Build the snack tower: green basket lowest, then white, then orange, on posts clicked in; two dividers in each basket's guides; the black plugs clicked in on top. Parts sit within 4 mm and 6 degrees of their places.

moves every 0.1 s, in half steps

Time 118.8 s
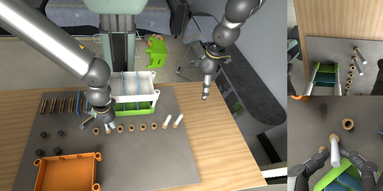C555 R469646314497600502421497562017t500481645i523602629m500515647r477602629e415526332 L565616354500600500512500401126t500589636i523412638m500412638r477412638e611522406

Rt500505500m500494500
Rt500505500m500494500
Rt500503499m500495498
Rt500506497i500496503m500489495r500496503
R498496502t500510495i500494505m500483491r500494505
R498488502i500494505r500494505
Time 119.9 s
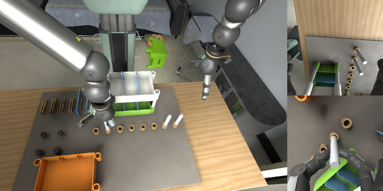C555 R469641314498600502421497562011t500484645i523591638m500512647r477591638e413523332 L565616354500600500512500401126t500589636i523412638m500412638r477412638e611522406

R498434502i500493504r500493504
R500410504i500493504r500493504e491440513
R502396504i500496502r500493504e490432517
R501392506502504500500i500497502r500494503e486434521
R501390506502510500500i500497501
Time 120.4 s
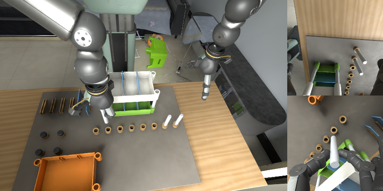C555 R469617314498600502422497563011t500484645i523583643m500512647r477580644e409507336 L565616354500600500512500401126t500589636i523412638m500412638r477412638e611522406

R503392508500516500500
R505392509500522500500
R507394513502524500500i500498501r500499500
R512396519502526500500
R525414533500526502500
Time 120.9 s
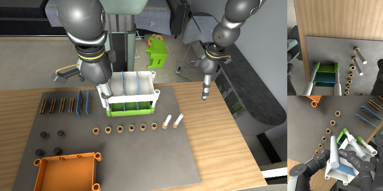C555 R471588317498600503436497577011t500484645i523579645m500512647r477577645e406493343 L565616354500600500512500401126t500589636i523412638m500412638r477412638e611522406

R543448552500526502500e534462521
R560480570502526500500e547470517
R565504577502526500500e550494503
R569516581500526500500e555512495
R569520581500526500500
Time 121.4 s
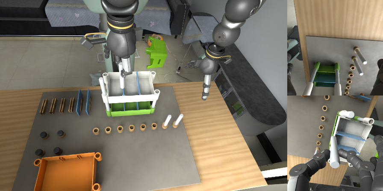C555 R485582333498600503455496589011t500484645i523578645m500512647r477577645e417488346 L565616354500600500512500401126t500589636i523412638m500412638r477412638e611522406

R565518581500526500500
R566518583500526500500
R567518581500526500500
R567518581500526498500
R567520579500522498500
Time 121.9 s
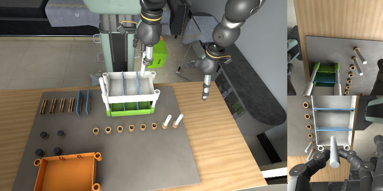C555 R506588357499600503481496598011t500484645i523578645m500512647r477577645e436493346 L565616354500600500512500401126t500589636i523412638m500412638r477412638e611522405

R565522577500514500500
R552524561e566516520
R530526539e541514512
R510522519e520514502
Re506508499
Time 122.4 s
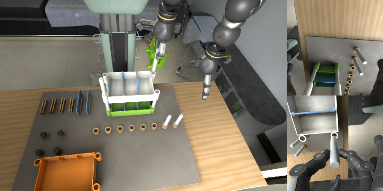C555 R518595371498600504487496599011t500484645i523578645m500512647r477577645e450498350 L565616354500600500512500401126t500589636i523412638m500412638r477412638e611522405

R498502502500500498500
R498498502
hold
R498504504
R497516506502500500500
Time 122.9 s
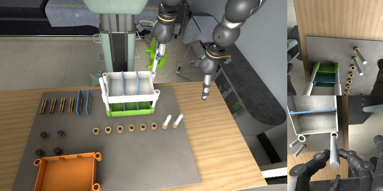C555 R518596371499600504487496599011t500484645i523578645m500512647r477577645e450498349 L565616354500600500512500401126t500589636i523412638m500412638r477412638e611522405

R497524508
R498522504
R496518502
R496514502
R498512504
